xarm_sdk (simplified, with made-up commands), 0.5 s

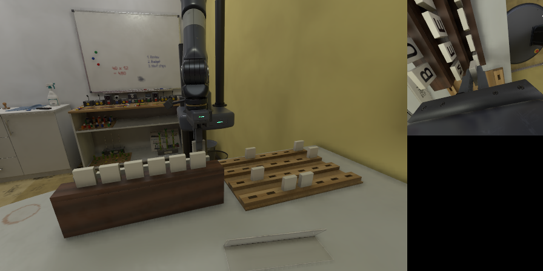R 472 -68 138, -1 0 -100, -100 -9 1, 12. Base. Camera 1018 -149 359, -93 17 -32, 19 98 -3
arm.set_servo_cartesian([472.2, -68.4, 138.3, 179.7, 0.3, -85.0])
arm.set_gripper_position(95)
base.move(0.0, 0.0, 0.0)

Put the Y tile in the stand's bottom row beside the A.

arm.set_servo_cartesian([482.1, -195.3, 140.5, 179.7, -0.1, -85.0])
arm.set_gripper_position(2)
